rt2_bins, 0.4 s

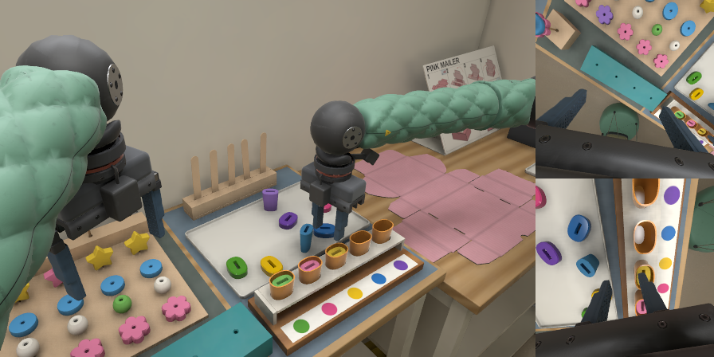R 738 -233 116, 0 0 -100, -97 24 0, 41. L 858 124 273, 0 0 -100, 0 -100 0, 110. Camera 519 323 601, 45 -71 -54, -85 -53 -1

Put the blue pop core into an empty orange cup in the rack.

0 161 109 117 127 128 182 161 128 128 128 128 128 128 0
